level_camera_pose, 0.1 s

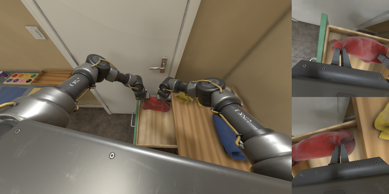R 153 727 454, 13 95 30, 99 -12 -7, 5. L -11 726 460, 13 95 30, 99 -12 -6, 7. Base. Head 12 56. Camera 1534, 0 83 56, 100 0 0
R538682364513595530599488493005 L497682365513595530599488494007 B500500500 E500500

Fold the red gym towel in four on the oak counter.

R538684359514595528599488493000 L497684360514595528599488493007 E500499
